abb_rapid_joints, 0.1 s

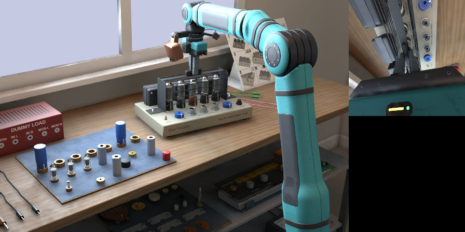R joints 24 12 82 0 86 -93, 719 -295 195, 0 0 -100, -93 36 0, 12. Camera -352 1100 762, 59 -70 -40, -76 -64 1
MoveAbsJ [24.2,12.0,81.7,0.2,86.2,-93.0], vmax, fine, tool0;
g_MoveTo 11.7;

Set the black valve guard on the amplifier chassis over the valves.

MoveAbsJ [24.2,12.0,82.0,0.2,85.8,-93.0], vmax, fine, tool0;
g_MoveTo 0.0;
